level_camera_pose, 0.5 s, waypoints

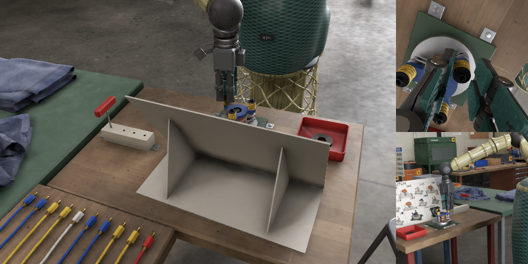R 46 542 859, 0 100 -1, 27 1 96, 26. Camera 658, -4 62 78, 100 7 0
R512636465500600499527501596026

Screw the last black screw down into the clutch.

R512636465500600500426500568026
